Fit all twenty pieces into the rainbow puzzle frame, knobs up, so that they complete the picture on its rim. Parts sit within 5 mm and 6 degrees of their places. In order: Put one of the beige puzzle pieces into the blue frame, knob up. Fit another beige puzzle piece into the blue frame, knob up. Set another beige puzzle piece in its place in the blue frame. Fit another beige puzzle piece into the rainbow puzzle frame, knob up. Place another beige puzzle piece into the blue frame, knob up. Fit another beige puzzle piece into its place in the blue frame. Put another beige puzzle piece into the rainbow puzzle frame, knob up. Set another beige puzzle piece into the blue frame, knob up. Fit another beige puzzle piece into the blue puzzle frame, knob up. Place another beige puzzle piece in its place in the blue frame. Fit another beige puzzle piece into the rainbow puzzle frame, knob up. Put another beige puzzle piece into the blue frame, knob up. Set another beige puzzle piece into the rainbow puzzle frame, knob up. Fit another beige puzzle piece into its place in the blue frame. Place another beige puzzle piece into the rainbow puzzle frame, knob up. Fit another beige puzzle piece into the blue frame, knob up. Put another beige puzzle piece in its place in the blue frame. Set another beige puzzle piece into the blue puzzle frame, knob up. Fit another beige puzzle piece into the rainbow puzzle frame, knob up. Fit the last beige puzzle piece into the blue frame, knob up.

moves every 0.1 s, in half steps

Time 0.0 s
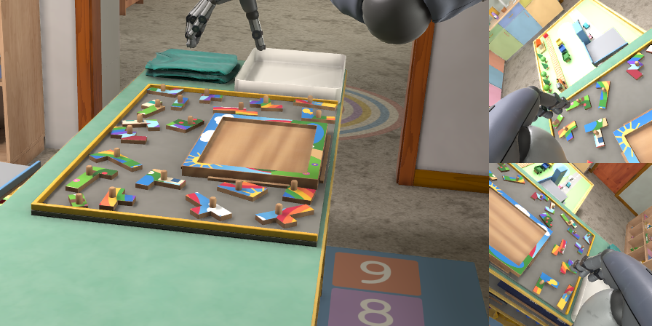C521 R587565686500600500401500511096t515488623i521606624m504606625r487607622l472604602e682552678 L497576601500600500599500489096t515512623i521394624m504394625r487393622l472396602e555545526

hold
B504500505
B513500519
R496500499 L498502499 B524501537
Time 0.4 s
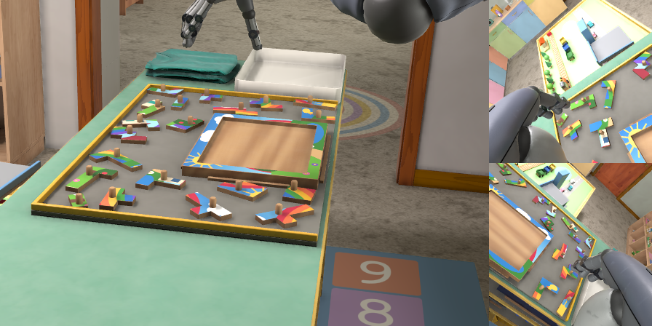C521 R581565684499600500400499507096t515488623i521606624m504606625r487607622l472604602e678552679 L494576596499600500600501493096t515512623i521394624m504394625r487393622l472396602e554545524

L491506496 B534502552
R486502496 L488508493 B540502560
B542502561
B539502558
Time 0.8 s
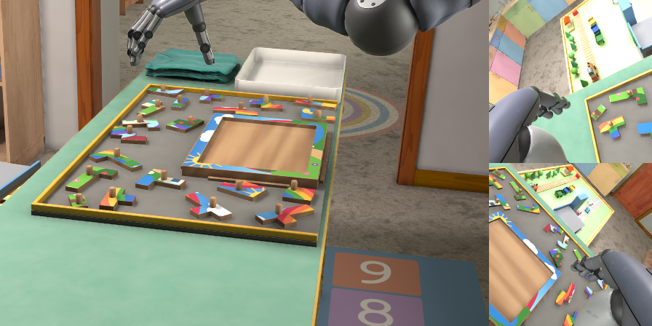C521 R543566670500600500401500489096t515488623i521606624m504606625r487607622l472604602e643552683 L473577567500600500599500511096t515512623i521394624m504394625r487393622l472396602e548545509

B532502549
B522501534
B511501515
R509498504 L506496507
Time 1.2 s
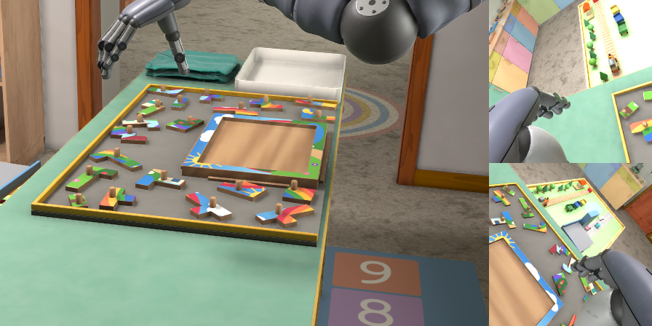C521 R527566661500600500402500481096t515488623i521606624m504606625r487607622l472604602e621552683 L467577552500600500598499519096t515512623i521394624m504394625r487393622l472396602e546545499

hold
hold
hold
R495500497
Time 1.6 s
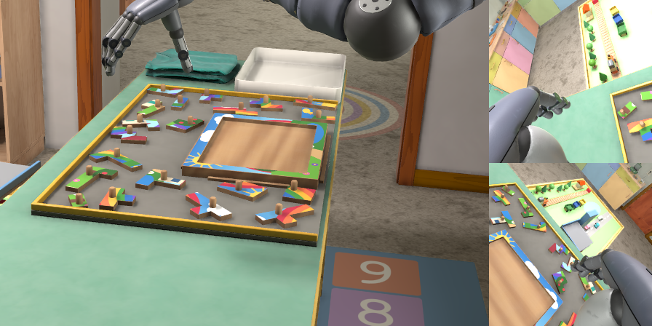C521 R529565662500600500402500481096t515488623i521606624m504606625r487607622l472604602e622552683 L468576554500600500598500519096t515512623i521394624m504394625r487393622l472396602e546545500

hold
hold
hold
B500500500
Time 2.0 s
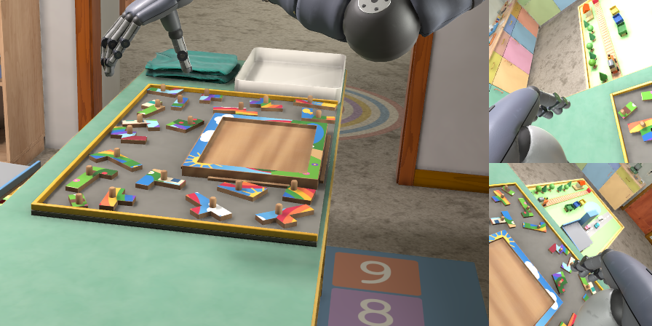C521 R529565662500600500402500481096t515488623i521606624m504606625r487607622l472604602e621552683 L468576554500600500598500519096t515512623i521394624m504394625r487393622l472396602e546545500

R499504498
R499512498e500512500 L499500498e498506499
R500518500e498520501 Le494512500
R501522502e499524502 L500498500e494516500
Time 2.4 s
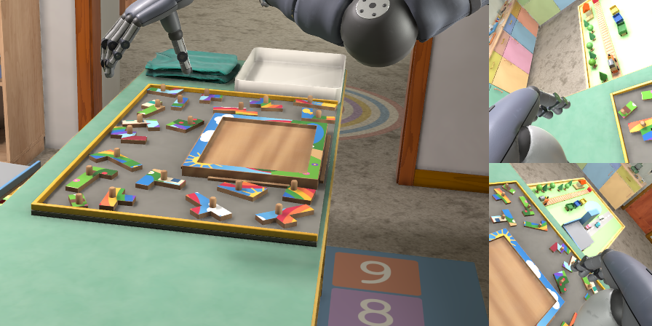C521 R529568662500600500402500481096t515488623i521606624m504606625r487607622l472604602e622555683 L467577553500600500598500519096t515512623i521394624m504394625r487393622l472396602e545547500

R500526500e498528501 Le492516500
R500532500e500532500 Le490518501
R499534498e500536500 L500498500e490520501
R500538500e500538500 Le490522501
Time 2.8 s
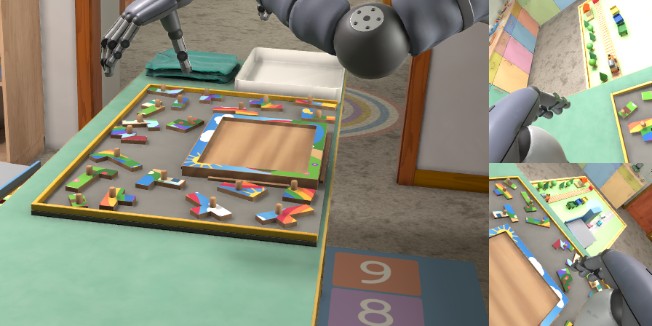C521 R528576662500600500402500481096t515488623i521606624m504606625r487607622l472604602e622562683 L467576554500600500598500519096t515512623i521394624m504394625r487393622l472396602e543551500

R500540500e500540500 Le488522501
R502540499e500540500 Le488522501
R502540499e500542500 Le488522503
R500540500e500542500 Le488522503
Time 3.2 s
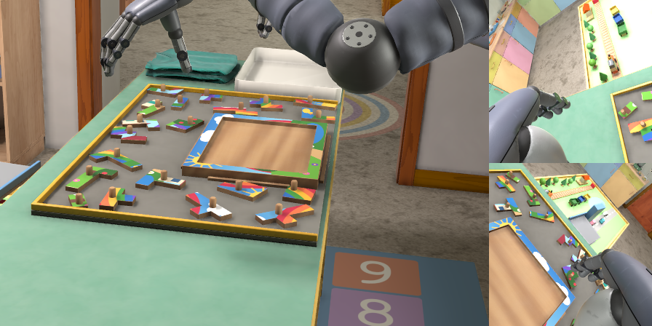C521 R529585662500600500402500481096t515488623i521606624m504606625r487607622l472604602e622571683 L467576554500600500598500519096t515512623i521394624m504394625r487393622l472396602e541556500

R500538500e499540502 Le488520503
R500534500e499536502 Le490518503
R500530500e498532501 Le492516502
R500526500e500528500 L500500500e492514502
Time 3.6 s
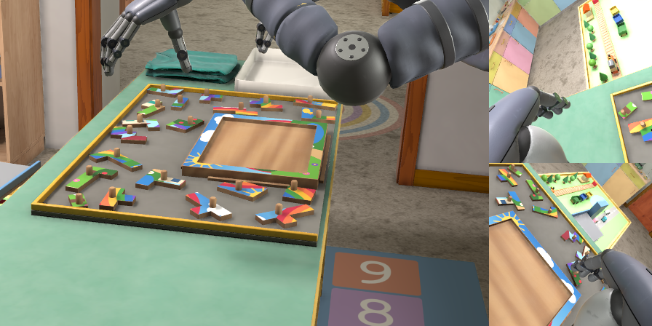C521 R529592662500600500402500481096t515488623i521606624m504606625r487607622l472604602e621579683 L467576554500600500598500519096t515512623i521394624m504394625r487393622l472396602e539560500

R500522500e500522500 Le494512502
R500516500e500514500
R500510500e500508500
L500502500
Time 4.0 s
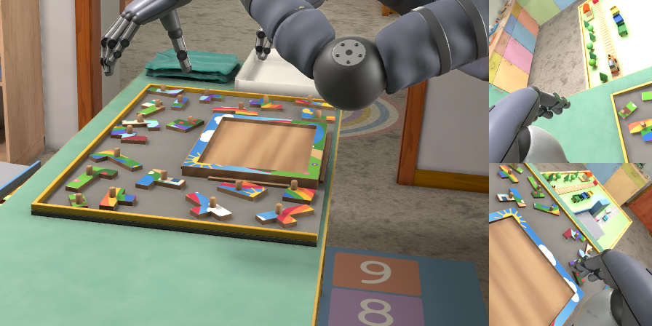C521 R528595662500600500402500481096t515488623i521606624m504606625r487607622l472604602e621582683 L467576554500600500598500519096t515512623i521394624m504394625r487393622l472396602e538562501

hold
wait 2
Rm500497500
Ri498500500m500480498r500487501l500497502
Ri496500500m501453483r500460494l502476507
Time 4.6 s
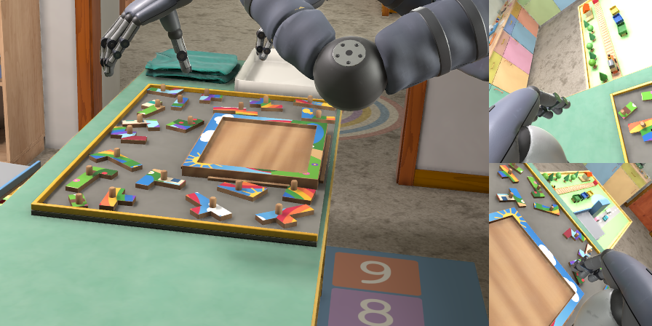C521 R529595662500600500402500481096t515488623i521606624m504600625r487604622l472604603e621582683 L467577554500600500598500519096t515512623i521394624m504394625r487393622l472396602e538562501

Ri495500500m502445459r502439468l506444494
Rm502461454r503450451l507440465
Ri498500500m501485468r502476457l504463454
Rr501495479l501492467
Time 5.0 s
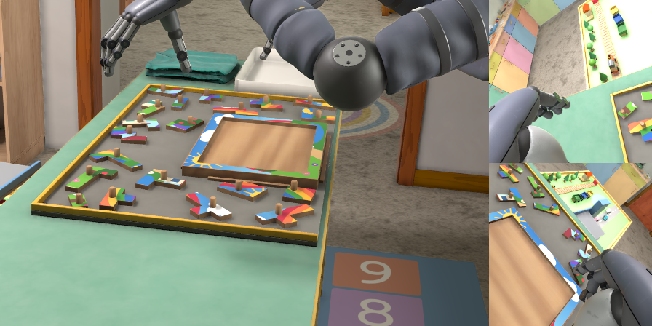C521 R529595662500600500402500481071t515488623i516604624m506544578r490540577l479538575e621582683 L467577554500600500598500519096t515512623i521394624m504394625r487393622l472396602e538562501

Rm500500496l500501486
Rt500501500i500498500r500501494l501501494
R501502504500504500500t500510501i500490501r500501495 L506500492500498500500e501496487
R503504510500508500500t500513501i500487501 L515502481500492500500e502490472
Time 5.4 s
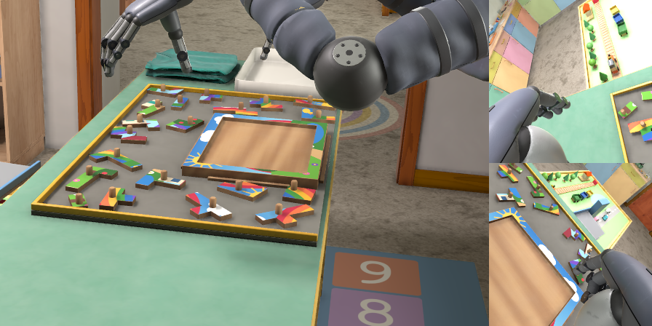C521 R529596663500600500402500482067t515491624i516601625m506544574r490540567l479539560e622583683 L468577553500600500598500520096t515512623i521394624m504394625r487393622l472396602e538561500

R507508519500516500500t500515501i500485501 L531504462500484500500e508482448
R511514530500526500500t500513500i500486500 L548504442500478500500e514476427
R514518540500532500500t500513500i500487500 L560506427500472500500e523486422
R515520544500536500500t500513500i500488500 L567508420500468500500e533506432
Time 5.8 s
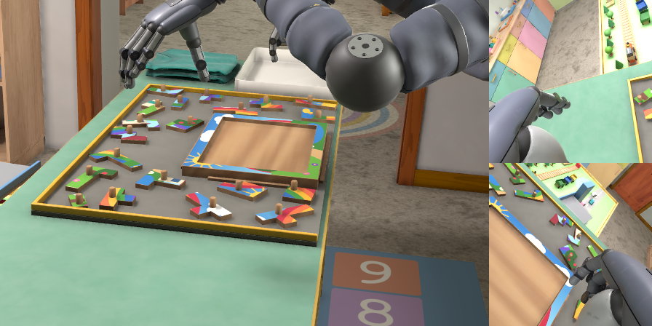C521 R531599669500600499400500499039t515509624i516582625m506544574r490540566l479539559e626584678 L477578542499600500594501535096t515512623i521394624m504394625r487393622l472396602e541558486

R513522546500536500500t500512500i500488500 L569508420499468498500e536510438
R511522547502536499500t500510500i500490500 L567508420499468498500e538490429
R513522546502538499500t500508500i500496500 L566508419499468498500e538468422
R513522544500538500500t500499500i500498500 L567508416499466498500e541456419
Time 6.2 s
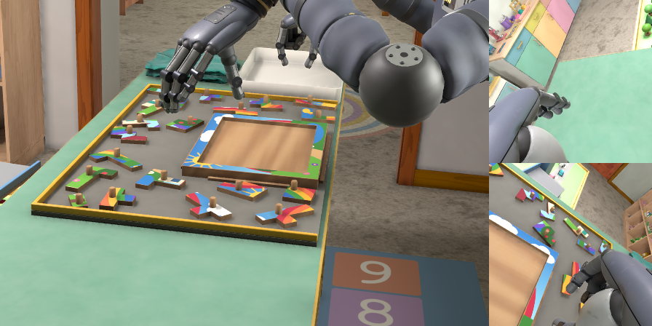C521 R533603679500600499404500527020t515522624i516570625m506544574r490540566l479539559e630587671 L492580524499600500582501557096t515512623i521394624m504394625r487393622l472396602e549556470

R513522544500536500500t501508498i501489498m500500498r500500498l500500499 L567508416499466498500e545452425
R513522546502536499500t500502500i499498500m500500501r500500499l500500501 L568508418499468498500e552448427
R513522546502538499500t500509498i500493498m500500499r500500499l500500499 L568508418500468500500e557444431
R513522546500538500500t499499501i499505501m500500501l501500500 L568508418502466499500e563446436
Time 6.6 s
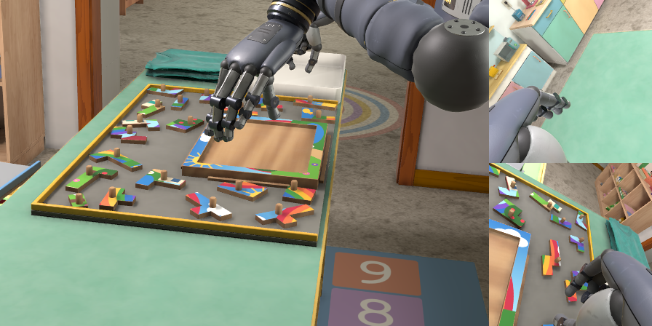C521 R536608689500600499415500553013t515527624i516565625m506544574r490540565l479539559e630591666 L507582506499600500566501575096t515512623i521394624m504394625r487393622l472396602e561545454

R513520546500536500500r500500501l500500501 L566506419501466498500e563442444
R513520546502536499500l500500501 L566506419499468498500e567444452
R513522546502536499500 L568508418499468498500e577458455
R513522546500536500500 L569508420499468498500e579476463
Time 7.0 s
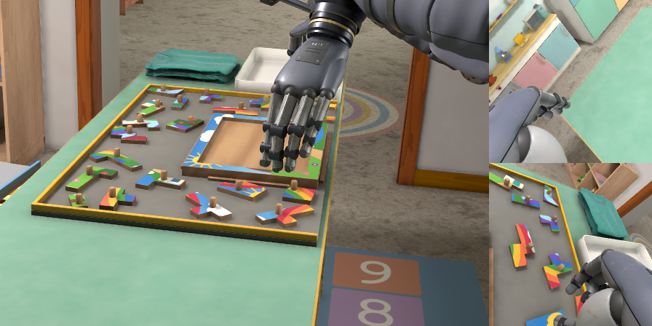C521 R539613699500600500433500575016t515525625i515569625m506544574r490540566l479539560e628595662 L522583488500600500545500589096t515512623i521394624m504394625r487393622l472396602e577534443

R513522544500538500500 L569508420499468498500e586490465
R513522546502538499500 L566508419500468500500e590494472
R513522546502536499500 L566508419500468500500
R513522546500536500500 L566508419499468498500
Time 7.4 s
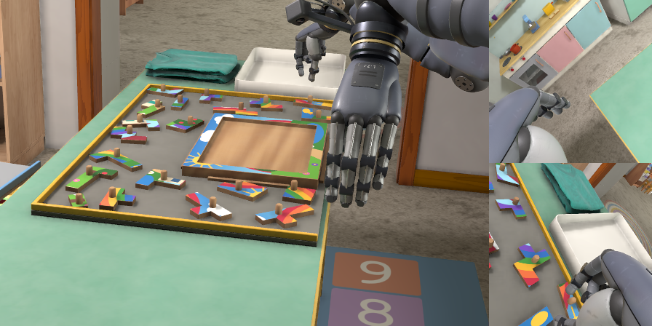C521 R542618710500600500457500590016t515525625i515569625m506544574r490540566l479539560e623599659 L537585470499600500522500598096t515512623i521394624m504394625r487393622l472396602e597532436

R513522546500538500500 L563508424499468498500
R513526546501538498500 L559506431500472500500
R513534544501534498500 L545504447498478501500
R512540540500532500500 L527504465498486499500
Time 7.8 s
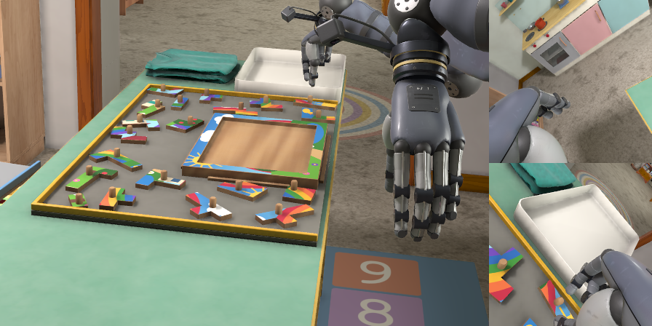C521 R545624719500600500483501599016t515525625i515569625m506544574r490540566l479539560e616602658 L549586455499600500501500600096t515512623i521394624m504394625r487393622l472396602e615531435

R507538531500524500500 L512502482499492498500
R503530518502516499500
R502516508502508499500 L500500500
hold
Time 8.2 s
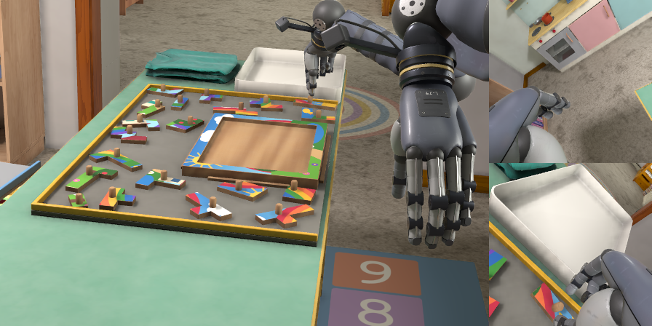C521 R546631724500600500497500600016t515525625i515569625m506544574r490540566l479539560e613603657 L551587453500600500497500600096t515512623i521394624m504394625r487393622l472396602e617531435

R501500502
hold
L500500500
hold
R499502498t500506500i500495500
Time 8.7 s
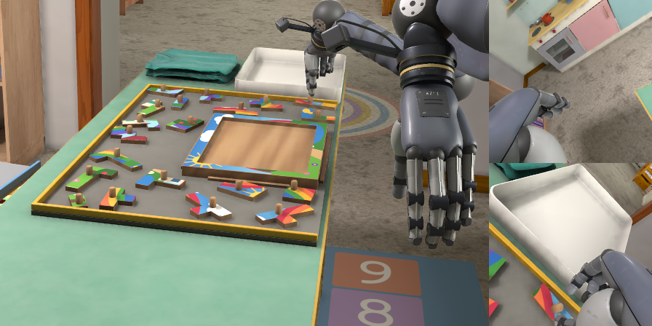C521 R546631724500600500497500600016t515525625i515569625m506544574r490540566l479539560e613603657 L551587453500600500497500600096t515512623i521394624m504394625r487393622l472396602e617531435

R502512499
R502522499t500506500i500495500e507500496
R500524500t500505500i500494500e507500496
R500520500t500505500i500494500
